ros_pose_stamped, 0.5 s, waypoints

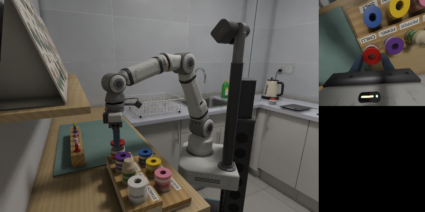R 384 440 130, 0 0 -100, -39 92 0, 53. Base. Camera 84 1053 435, 20 -95 -24, -98 -21 0
pose: {position: {x: 0.3836, y: 0.4403, z: 0.1303}, orientation: {x: 0.201, y: -0.980, z: -0.002, w: 0.001}}
gripper: {position: 0.0532}
base: {forward: 0.0000, left: 0.0000, turn_left: 0.000}

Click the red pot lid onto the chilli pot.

pose: {position: {x: 0.3847, y: 0.4394, z: 0.1188}, orientation: {x: 0.201, y: -0.980, z: -0.002, w: 0.000}}
gripper: {position: 0.0433}
base: {forward: 0.0001, left: 0.0000, turn_left: 0.000}
